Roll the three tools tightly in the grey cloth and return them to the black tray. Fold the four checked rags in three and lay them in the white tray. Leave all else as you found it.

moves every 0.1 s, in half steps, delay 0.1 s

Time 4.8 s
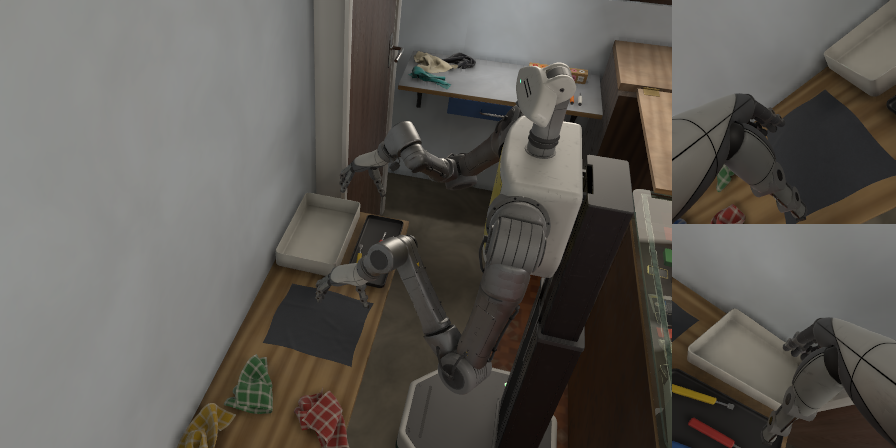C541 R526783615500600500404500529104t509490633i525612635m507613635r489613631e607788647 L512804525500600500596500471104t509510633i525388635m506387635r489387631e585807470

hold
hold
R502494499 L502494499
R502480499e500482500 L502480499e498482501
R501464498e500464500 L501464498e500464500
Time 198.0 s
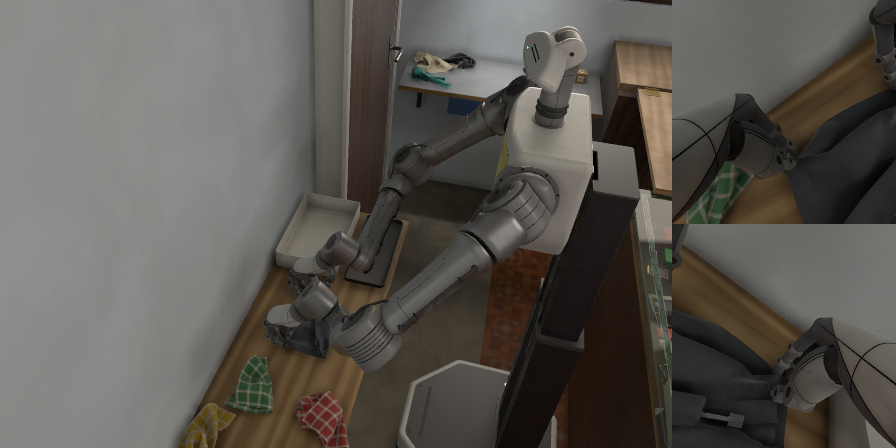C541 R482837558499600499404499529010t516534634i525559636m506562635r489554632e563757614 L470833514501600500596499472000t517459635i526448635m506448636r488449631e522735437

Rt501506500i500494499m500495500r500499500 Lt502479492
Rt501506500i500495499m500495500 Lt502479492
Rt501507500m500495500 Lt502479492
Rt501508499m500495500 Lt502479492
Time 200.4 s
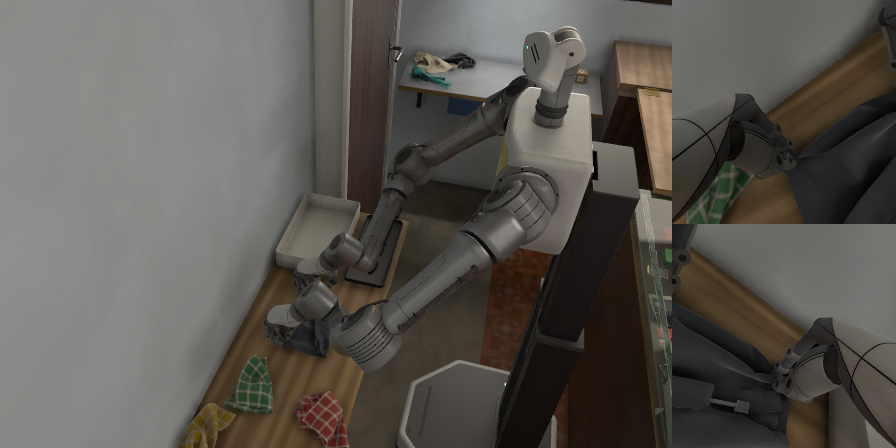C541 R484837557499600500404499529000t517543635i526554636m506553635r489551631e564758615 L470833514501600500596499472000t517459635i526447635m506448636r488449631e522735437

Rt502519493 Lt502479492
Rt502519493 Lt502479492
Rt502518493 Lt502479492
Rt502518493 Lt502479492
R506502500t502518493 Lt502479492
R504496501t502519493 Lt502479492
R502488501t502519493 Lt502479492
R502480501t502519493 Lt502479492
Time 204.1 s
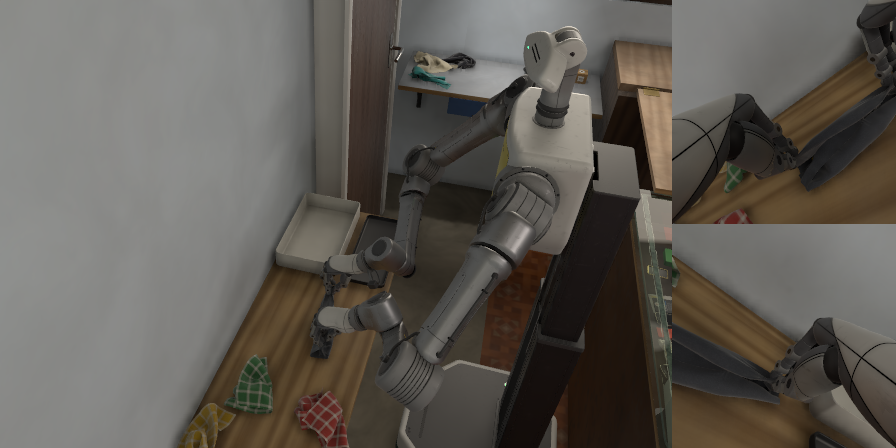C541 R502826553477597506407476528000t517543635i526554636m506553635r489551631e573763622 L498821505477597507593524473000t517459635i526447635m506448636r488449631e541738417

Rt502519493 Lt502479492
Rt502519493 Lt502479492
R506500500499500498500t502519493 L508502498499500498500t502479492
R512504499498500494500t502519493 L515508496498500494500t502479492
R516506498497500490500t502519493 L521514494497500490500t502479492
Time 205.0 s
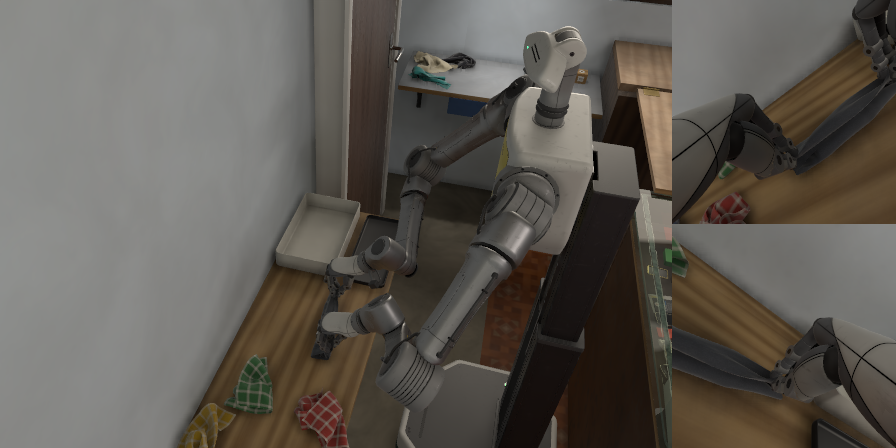C541 R507829552487599504405487528000t517543635i526554636m506553635r489551631e574764622 L504826503487599504595513472000t517459635i526447635m506448636r488449631e541738417

R510512499496500491500t502519493e494494502 L512518499495500489500t502479492
R509514502495500489500t502519493e498498501 L510520499497500488500t502479492i496510496
R509516502497500488500t502519493e499500498 L508522500497502488500t502479492
R509516502497500490500t502519493 L508520498497502490500t502479493
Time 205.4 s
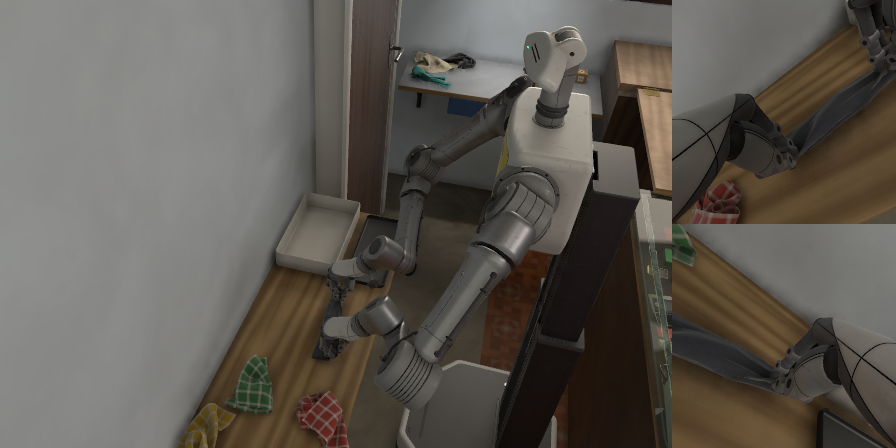C541 R508832551494600501404494529000t517543635i526554636m506553635r489551631e574763622 L506831503495600501596505472000t517458635i526447635m506448636r488449631e540738418

R506514500497500490500t502519493 L508518498497500490500t502479492
R506510500498500492500t502519493 L506514498498500492500t502479492
R504508501498500494500t502519493 L504510499497500495500t502479492
R502506501t502519493 L502506499t502479492
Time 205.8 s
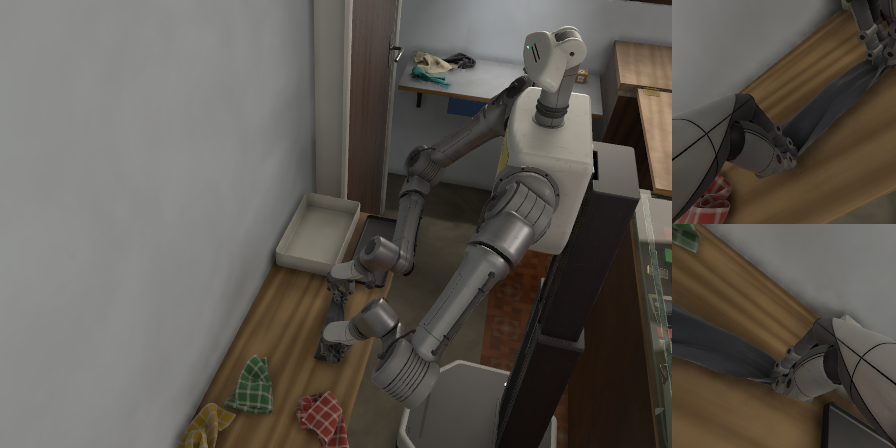C541 R510835551502600499404502529000t517543635i526554636m506553635r489551631e574764621 L508835502502600500596498471000t517458635i525447635m506448636r488449631e539739419

Rt502519493 Lt502479492
Rt502519493 Lt502479492
Rt502519493 L502498501t502479492
Rt502519493 Lt502479492e493496504
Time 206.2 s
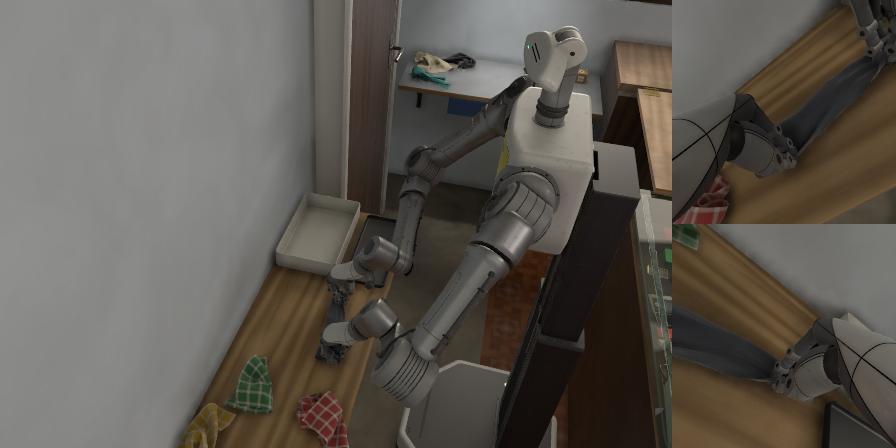C541 R510835551503600498404503529000t517543635i526554636m506553635r489551631e574764621 L508836502503600499596496472000t517458635i525447635m506448636r488449631e539739420

Rt501514495i497492497m500499499r500503501 Lt502484494i498507497m500503497r500497501
R505502503t499501498i499506500m501509500r500513501 L504498499t500498497i501492501m501492499r500487501
R506500500499500498500t498488499i501516500m501517501r500518501 L506498498499500498500t498511499i500483501m501485500r500482501
R506500500t498485500i500519500m500514500r500519501 L506498498499500496500t498514499i500480500m500480501r500480501
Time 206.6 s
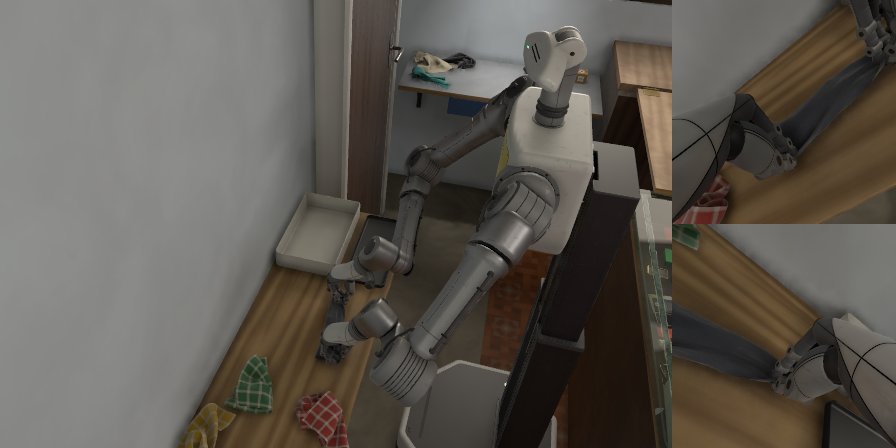C541 R510836551503600498404503529000t517542634i525556636m506558635r489559632e574764621 L508836502503600499596496472000t517458634i525444636m506444635r488441632e538739420

R508498500499500498500t498486500i499519499m500512500r500511499 L506498500i499488497m500486500r500489499
R508498500499500496500t499494500i498514499 L508498500499500498500t499506500i500491498
R508496500i499510499 L510496497499500498500i500497500
R510496499499500498500i500505500 L510496497499500498500
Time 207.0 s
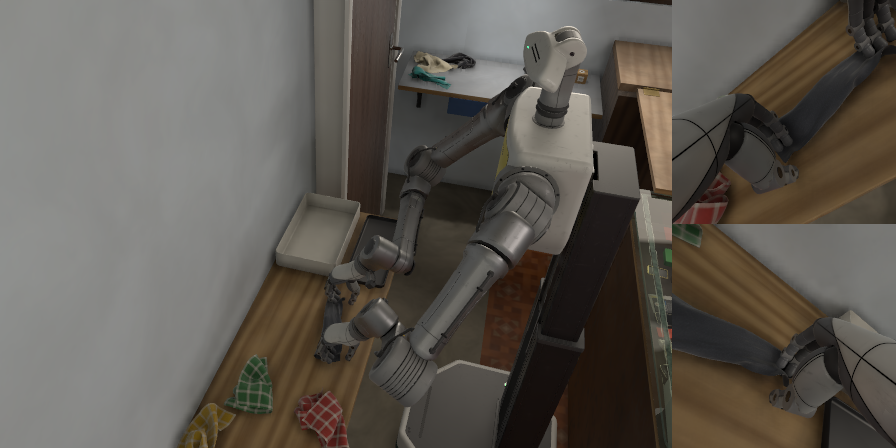C541 R512835550505600498404506529031t515528634i524577634m506573635r489574631e574764622 L509836502506600498596494472029t515472634i524426634m507427635r488426631e538738420

R512496499499500498500i500502501 L510498499499500496500
R512498499499500498500i500499501 L510498499
R512498499499500498500i501497501 L510498499
R512498497499500498500i501496501 L510498497499500498500
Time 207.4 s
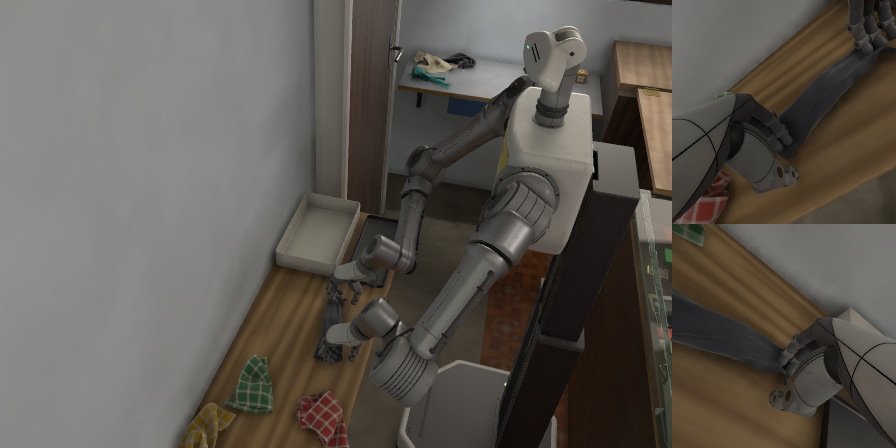C541 R514835550507600497404507529033t515527634i524580635m506574635r489574631e575764622 L511836501508600498596492472030t515473634i524426635m507426635r488426631e538738419

R512498497499500498500i501496501 L510498497
R514500498499500498500i500497500 L510498499
R518500497499500498500i500497500 L512498499
R520500497 L514498498499500498500
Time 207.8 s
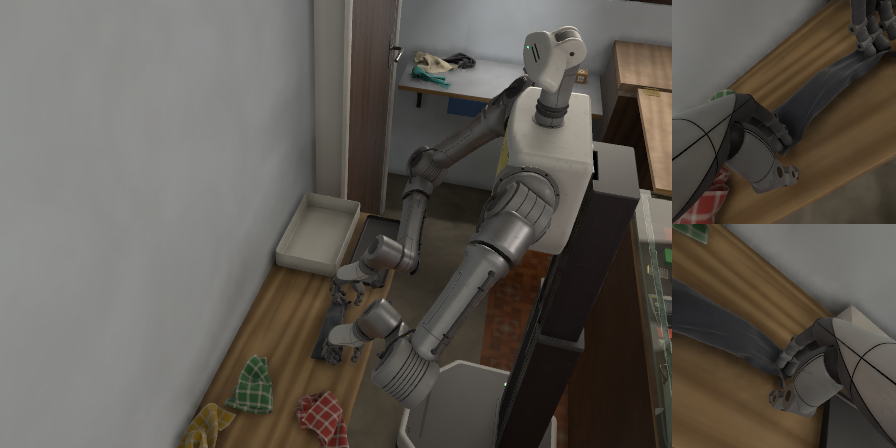C541 R516835549508600497405509529031t515527634i525575636m506574635r489574631e575765622 L513836500508600498596491472030t515473634i524426635m507426635r488426631e539738419

R520500497i500498500e501500502 L516498498
R520500497499500498500 L515498496
R518500497 L514498496
R518500497 L514498496
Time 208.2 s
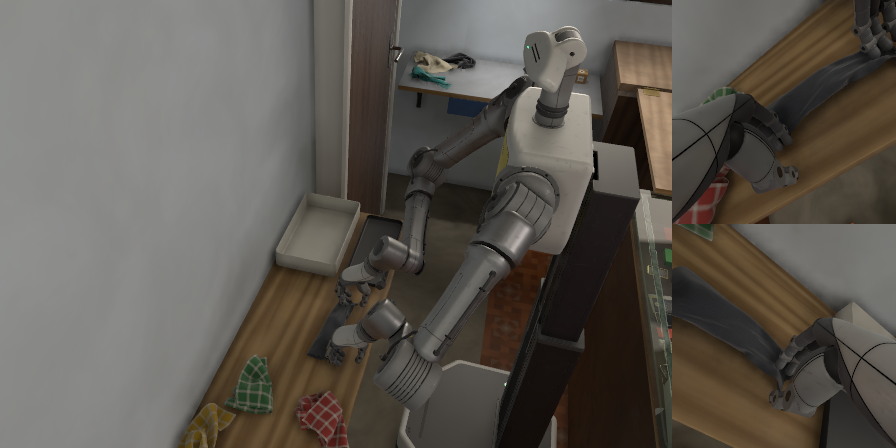C541 R520835548509600497405510529030t515527634i525573636m506574635r489574631e576765622 L516836499509600498595490472030t515473634i524426635m507426635r488426631e540738418

R516500498 L512498499498500499500
R512500499 L508498500
R508500500 L504498501
hold
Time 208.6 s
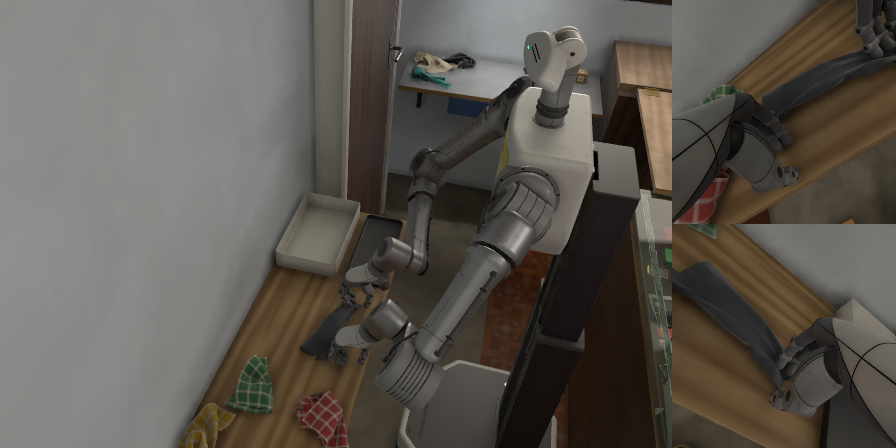C541 R523835548509600497405510529030t515527634i525573636m506574635r489574631e578766622 L518836499510599497595489472030t515473634i524426635m507426635r488426631e541738417

hold
hold
R502490499t500497500i500503499m500503500r500503500 L502490499501500502500t499503500i500497500m500497500r500496500
R500480500501502502500t499494500i500508499m500507500r500507500 L501480496501500504500t499507500i500493500m500493500r500493500e496486493
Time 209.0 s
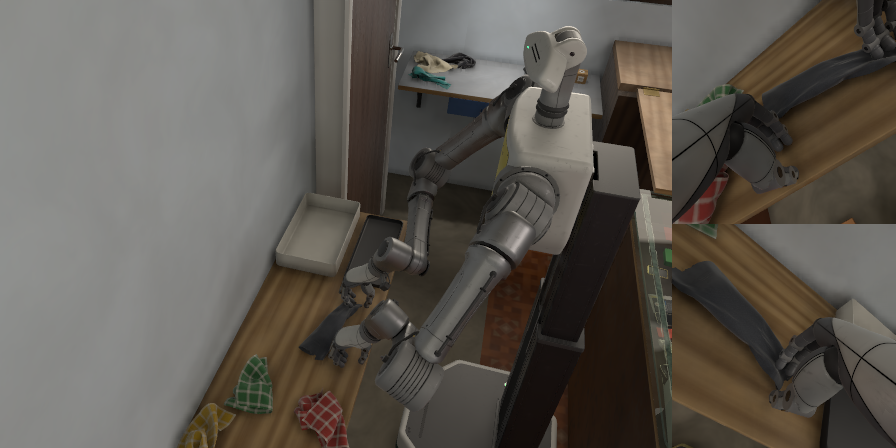C541 R523835547509600497405510529030t515527634i525573636m506574635r489574631e578766622 L518836499510599497595489472030t515473634i524426635m507426635r488426631e541738417

R498474499502504506500t499491500i499512500m500509500r500510500 L500474492501500504500t499509500i500491500m500491500r500491500
R497472497502504506500t498490500i500511500m500510500r500511500 L497472490502500506500
R496476493501506504500t498489500i500510500m500511500r500510500 L499472488502500506500
R494482493501506504500r500507500 L496472485501500504500
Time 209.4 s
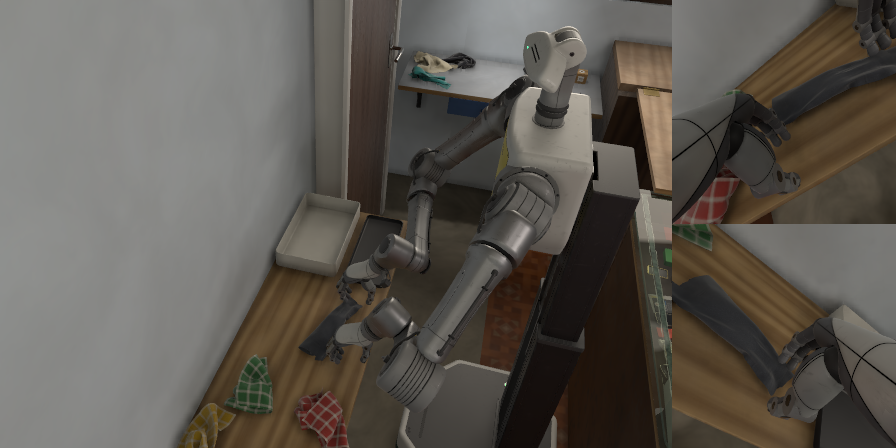C541 R522830547506600497405507531053t513517634i525586635m507585635r489586631e577766622 L517830497506600498596493472048t513481634i524417635m507417635r488417631e541734414

R489490490501508504500m500504500e487496481 L493474483501500504500
R483494484501510504500t500499500 L491476480501500504500
R475496476503510503500 L488478472
R469496469503512503500 L486476464501500502500
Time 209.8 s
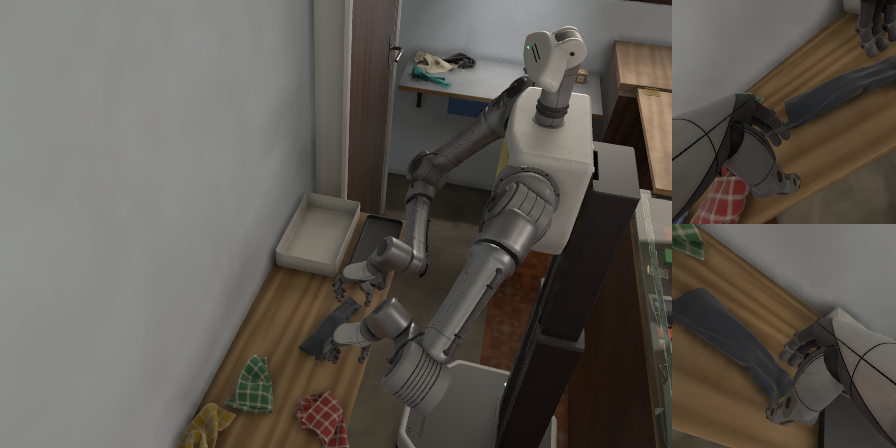C541 R518828544503600498407504538063t512511634i525591635m507591635r489591631e575766618 L515825492504600499596496472049t513482634i524416635m507417635r488416631e542729410

R464498464501514504500 L483476461501500504500e506460478
R461498461501516504500 L481476459e505456478
R461496461501516504500 L479478460501500502500
R461496461501514504500e478488431 L480480462501500502500
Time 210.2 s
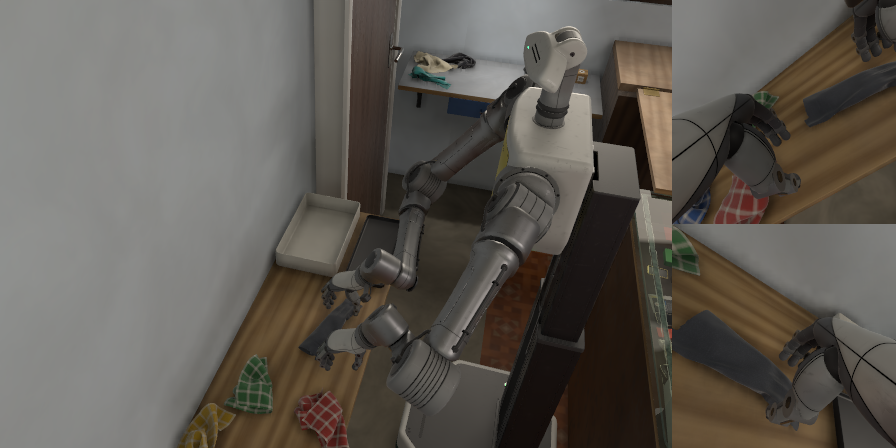C541 R509828535502600499412502548063t512511634i525591635m507591635r489591631e571766605 L510820483502600499596498471049t513482634i524416635m507417635r488416631e544721405

R464496464501514504500e470476440 L482484463501500502500
R469496469501512502500e465470447 L485486467501500502500
R475496476501510502500e472472458 L489488476501500502500
R483496482501508502500e481478466 L493490483
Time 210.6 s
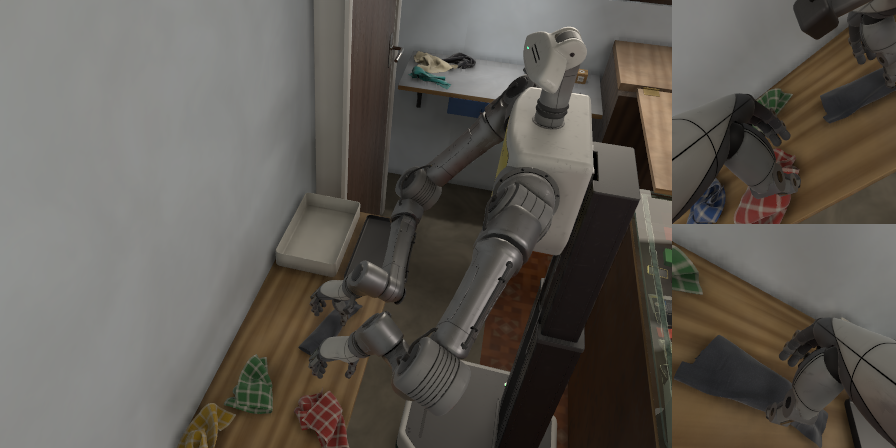C541 R501828528500600500417500556063t512511634i525591635m507591635r489591631e565762592 L506817475501600500596499471049t513482634i524416635m507417635r488416631e547714401

R492496492e489486480 L497494490
hold
hold
hold
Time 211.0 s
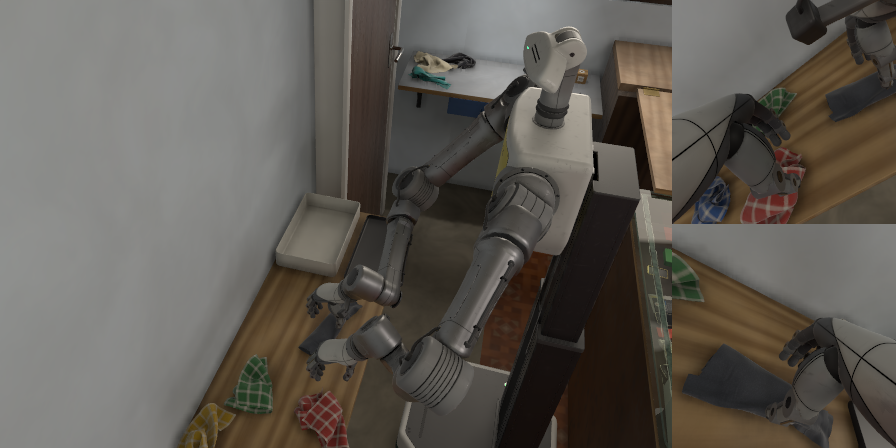C541 R499828526500600500419500558063t512511634i525591635m507591635r489591631e563759587 L505816474500600500596500471049t513482634i524416635m507417635r488416631e548711400

R508504508t501504500i500496500m500497500r500496500
R516510514t500503500i500498501m500499500e498500517
R517512518t500508500i500495501m500498500r500496500e493496520
R515512517t500502500i500498500m500498500e494494516
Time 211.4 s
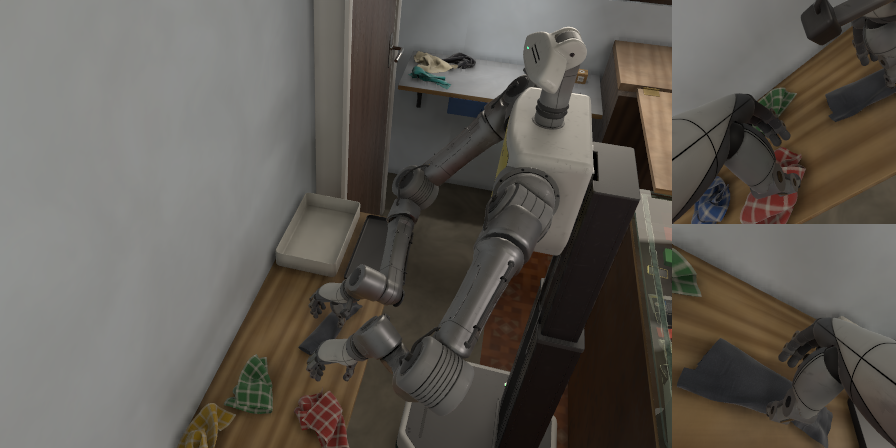C541 R501830528499600500419499558059t513514634i525589636m507589635r489588631e563759589 L505817474500600500596500471049t513482634i524416635m507417635r488416631e548712400

R509514510t500503500i500498500e493492506
R503516505t500498500m500498500e493492498
R503516503e495492495 L502498501
R502516501e494492493
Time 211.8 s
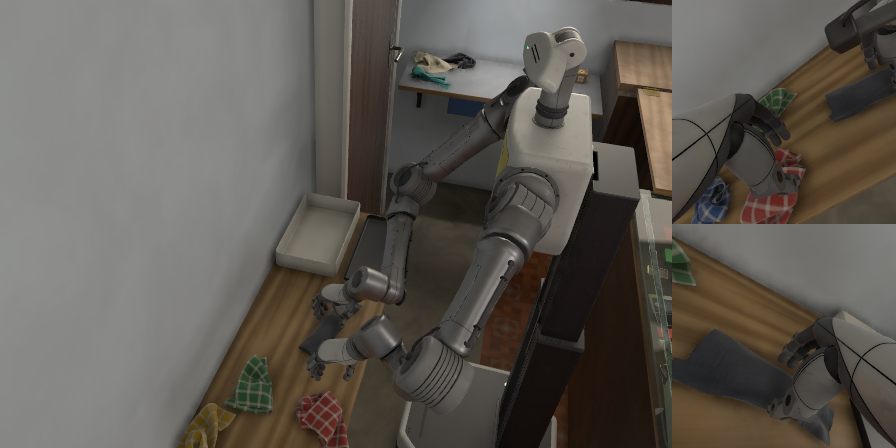C541 R502833530500600500419500558054t513516634i525586636m506587635r489587631e561758592 L505816474500600500596500471049t513482634i524416635m507417635r488416631e548712400

R502512501e496496493
R503508503e501500496
Re501500496
hold
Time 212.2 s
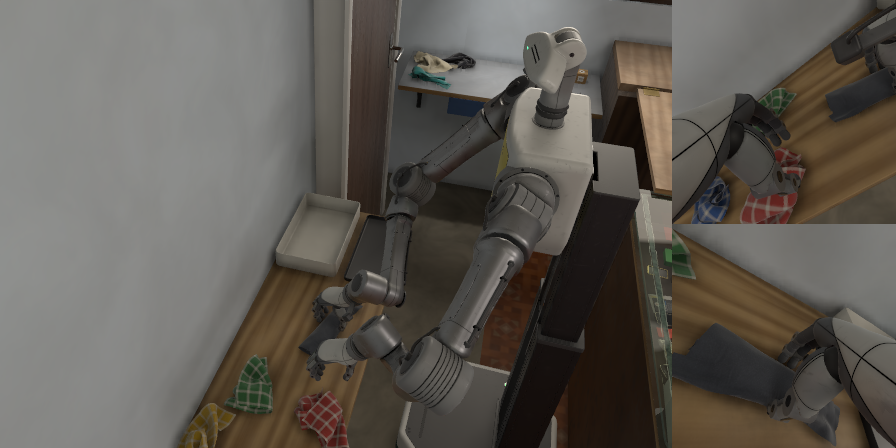C541 R502836530500600500419500558055t513515634i525586636m506587635r489587631e561758591 L505816474500600500596500471049t513482634i524416635m507417635r488416631e548712400

hold
Rt501503500i500496500m500497500r500497500
R502498499t501505500i500495500m500495500r500495500
Ri500494500m500495500r500495500
Rt501504500i500494500m500495500r500495500
Rt501504500i500494500m500495500r500495500
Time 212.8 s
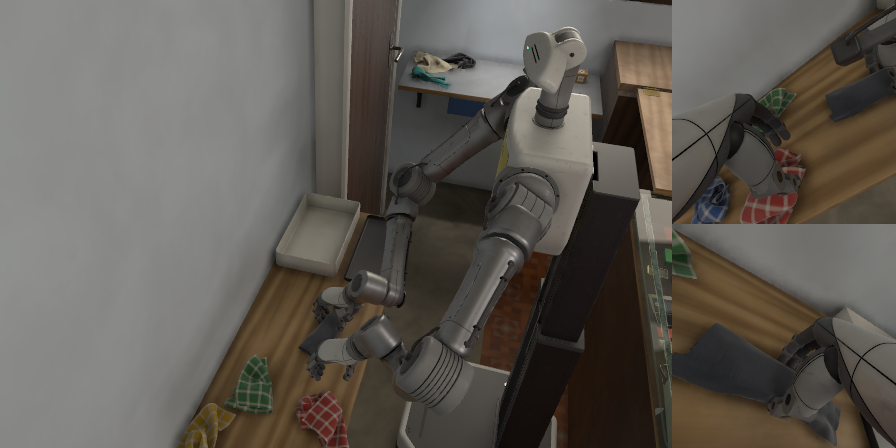C541 R502836530500600500419500558046t513519634i525581636m506582635r489582631e561758591 L505816474500600500596500471049t513482634i524416635m507417635r488416631e548712400

Rt501504500i500494500m500495500r500495500
Rt501504500i500493500m500495500r500495500
Rt501505500i500493499m500495500r500495500
Rm500495500r500495500
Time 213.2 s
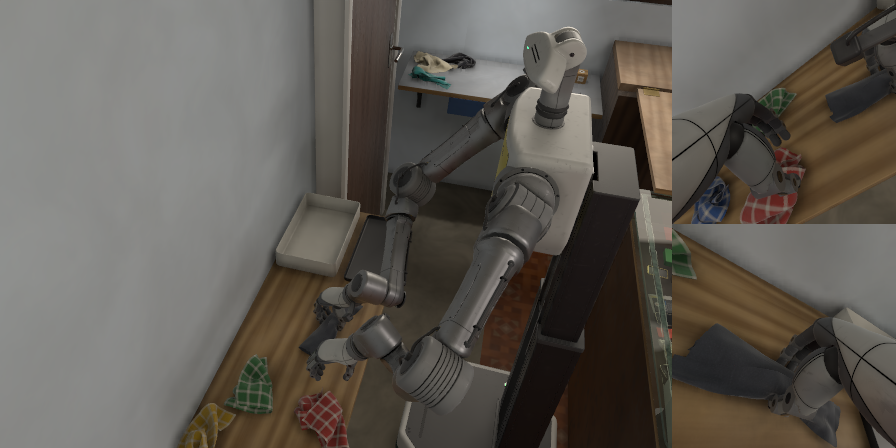C541 R502836530500600500419500558038t514522634i525576636m506576635r489576631e561758591 L505816474500600500596500471049t513482634i524416635m507417635r488416631e548712400

Rt500502499i500497499m500494499r500495500
Rt501507499i499495499m500498499r500495500
Rt502516497i499491498m500496498r500496500
Rt502524495i499487497m500494498
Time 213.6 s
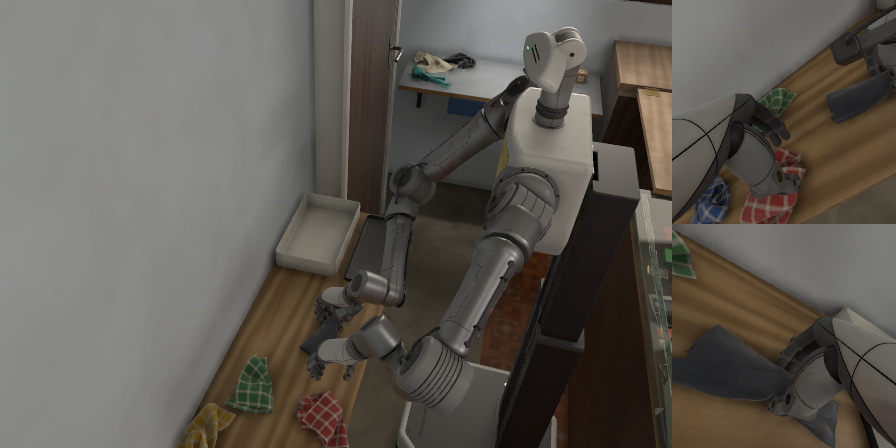C541 R502836530500600500419500558037t514520634i525573636m507574636r489569631e561758591 L505816474500600500596500471049t513482634i524416635m507417635r488416631e548712400

Rt502524495i499486496r500497499
Rt502523495r500497499
Rt502523495m499494498
R500500500t502523495m499493498
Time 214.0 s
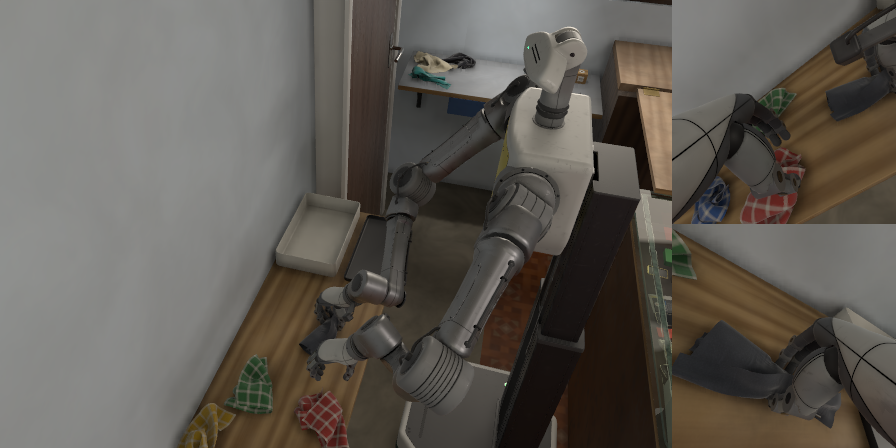C541 R502836530500600500419500558034t514523634i526573636m507574635r489567631e561758591 L505816474500600500596500471049t513482634i524416635m507417635r488416631e548712400

Rt502523495
R502500499t502523494i498485496m500493498r500499500
R502500499t502523494
Rt502523494
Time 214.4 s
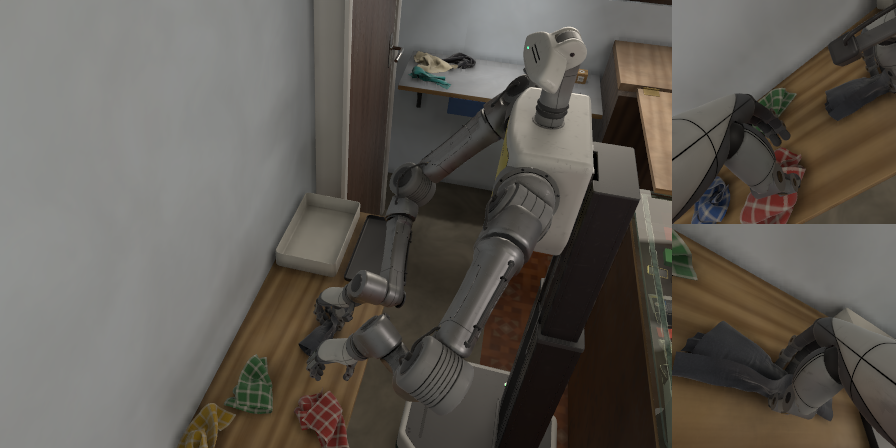C541 R502836529500600500419500558034t514523634i526573636m506574636r489566631e561757590 L505816474500600500596500471049t513482634i524416635m507417635r488416631e548712400

Rt502523494r500498500
R501500502t502523495m500493498
Rt502523495
Rt502523494r500497499
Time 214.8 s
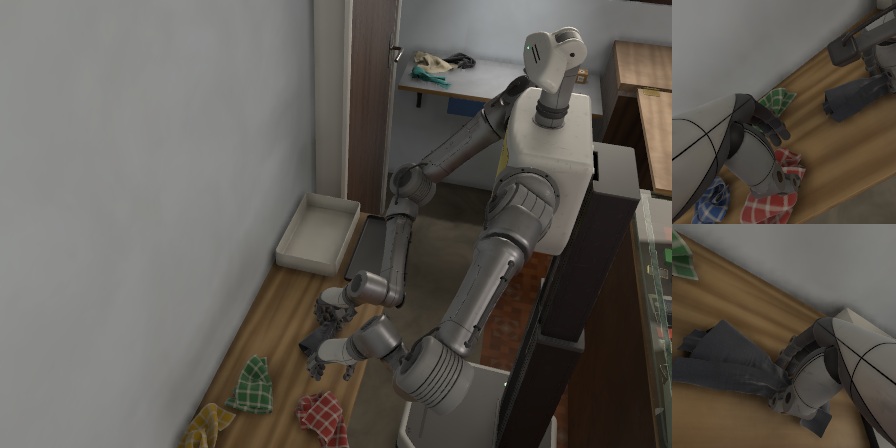C541 R502836529500600500419500558032t514524634i526573636m506572635r489566632e561757590 L505816474500600500596500471049t513482634i524416635m507417635r488416631e548712400

Rt502523494i498484496m500496499
Rt502523494
Rt502523494
R503494503t502523494i497483495
